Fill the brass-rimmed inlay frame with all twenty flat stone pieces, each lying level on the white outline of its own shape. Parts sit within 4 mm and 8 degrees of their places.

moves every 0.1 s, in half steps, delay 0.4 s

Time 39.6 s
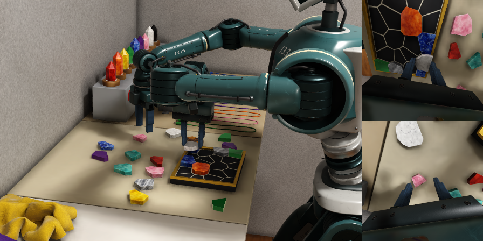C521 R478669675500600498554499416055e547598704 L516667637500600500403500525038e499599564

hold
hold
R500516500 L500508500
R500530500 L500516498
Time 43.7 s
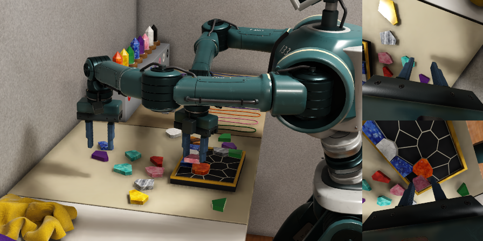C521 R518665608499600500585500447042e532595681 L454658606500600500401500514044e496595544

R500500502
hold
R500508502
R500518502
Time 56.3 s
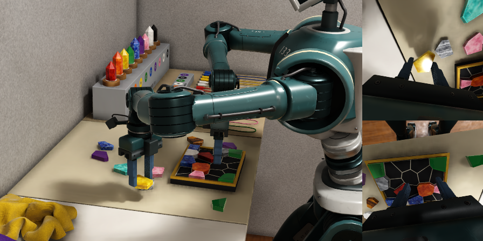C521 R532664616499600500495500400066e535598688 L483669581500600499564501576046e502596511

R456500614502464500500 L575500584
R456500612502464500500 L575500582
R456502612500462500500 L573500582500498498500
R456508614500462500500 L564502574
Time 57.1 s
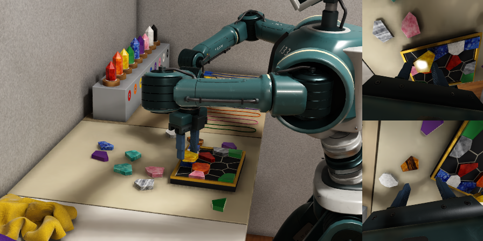C521 R512664666499600499548499412066e563594718 L513665616500600498564501577046e496596544

R483516542500486500500
R491508519500494502500
R497504506 L500500500
hold
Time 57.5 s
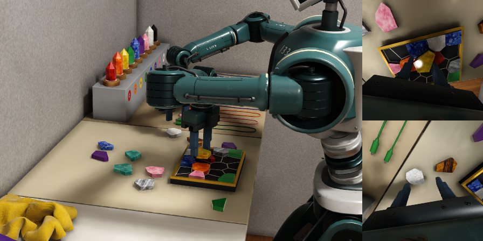C521 R503668686499600499566500425066e569596721 L522668626500600498564501577046e497599557

hold
R500514498e492498497 L500508500
R500528498 L500514500
R500530500500498500500 L500518500
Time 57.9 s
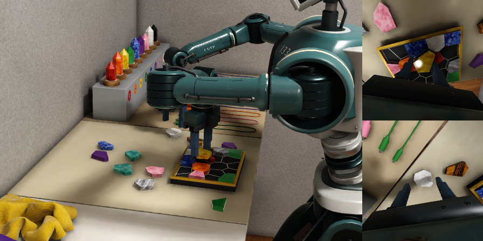C521 R501670691499600499569500428066e569597721 L522668626500600499564501577046e498599557

R502526500 L500518500
R502518500 L500514500
R500510500 L500508500
hold
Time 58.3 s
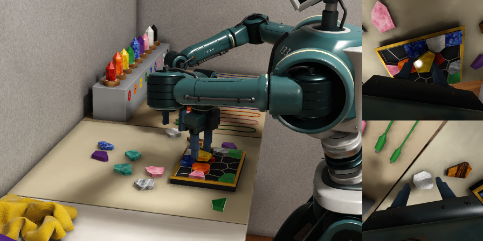C521 R501674690499600499569500428066e568597720 L521670626500600499564501577046e498600557

hold
R500500500500500500481 L500500500500500500510
L500500500500500500506
hold
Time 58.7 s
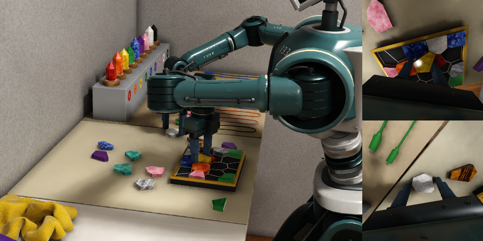C521 R501677690498600499570500428066e568599720 L522673626500600499564501577046e498601558

hold
hold
R500500500500500500493
R500498500500500500504 L500498500
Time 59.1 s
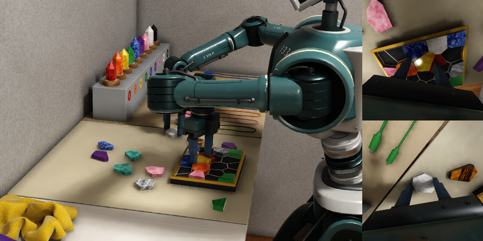C521 R501677690498600499570500428052e568599720 L522673626500600499564501577056e498602558

R500484500 L500488498
R500468498500502500500 L498476498500500500515
R507458485500506500500 L488472490500502500500
R516454468500512498500 L473474479500506500500
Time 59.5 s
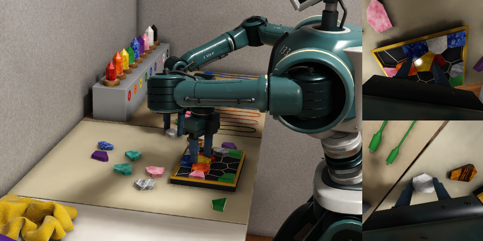C521 R501677690498600499570500428052e568599720 L522673626500600499564501577052e498602558

R525456448500520498500 L457482466500510500500
R533464429500528500500 L443490456500512500500
R539478413500534500500 L430494447500514500500
R543490404500536500500 L423500442500516500500e496484430
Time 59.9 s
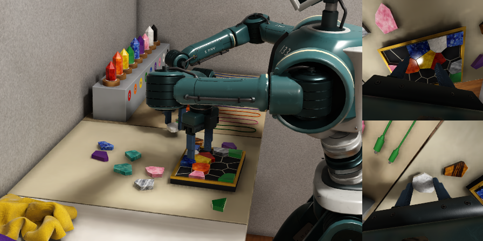C521 R503670688499600499567500426052e569597721 L520668624500600499565501576067e497599556

R548498401500538500500e469494482 L421506440500516500500e500488431
R548500401498540500500 L421510440500516502500
R545500402498540500500 L430516445500514502500
R547500403500540498500 L439520453500512500500
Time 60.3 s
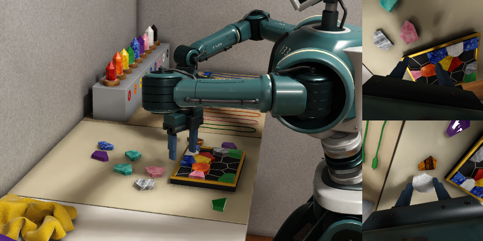C521 R511664672499600500550501413052e568594720 L506666614500600499572501569067e496597544

R547500403500538500500 L455518466500508500500
R545500402498538500500 L471516479500506500500
R542504412498536500500e442510445 L486510489
R537508425500530500500e448510446
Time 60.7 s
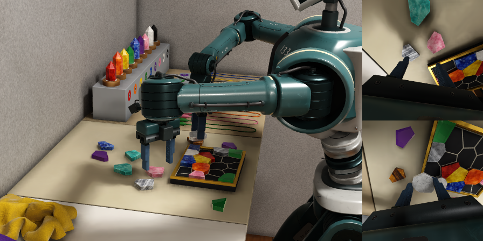C521 R522664650499600500522500402052e560594715 L490669601500600499579501561067e496596530

R528512446500522500500e463512457
R518514465500516500500
R509510481
hold
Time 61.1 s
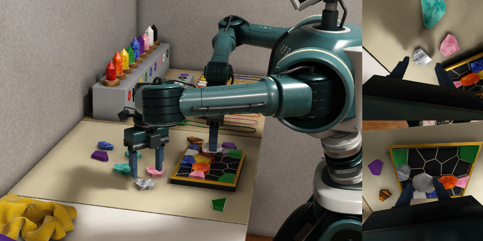C521 R531664630499600500495500400052e547596704 L485671597500600499582500558067e497597526

R500500500498500500500
hold
R500500502 L500502500
R500508500 L500514500
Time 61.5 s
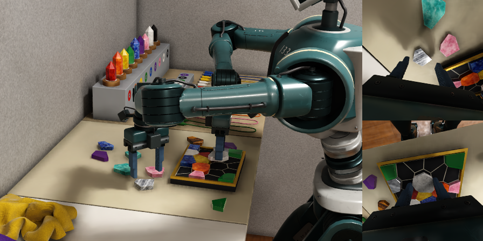C521 R535667623499600501486500401052e541599697 L485671597500600499582500558067e497597526

R502516500 L500526500
R502522500 L500528500
R500526500 L500524500
R500520500 L500518500
